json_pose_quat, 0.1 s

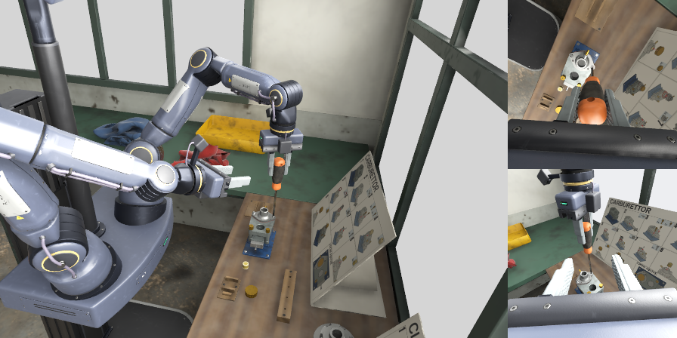R 400 22 313, 55 78 -30, 82 -57 0, 54. L 486 179 253, 0 1 -100, 91 41 0, 33. Base. Camera 564 -691 757, -14 85 -50, 98 20 5
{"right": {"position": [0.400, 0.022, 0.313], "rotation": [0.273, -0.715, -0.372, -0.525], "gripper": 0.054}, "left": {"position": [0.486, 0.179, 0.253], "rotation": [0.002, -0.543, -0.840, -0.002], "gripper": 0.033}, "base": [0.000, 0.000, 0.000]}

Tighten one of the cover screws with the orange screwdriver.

{"right": {"rotation": [0.273, -0.715, -0.373, -0.525]}, "left": {"position": [0.487, 0.179, 0.251], "rotation": [0.001, -0.743, -0.670, -0.001], "gripper": 0.000}}
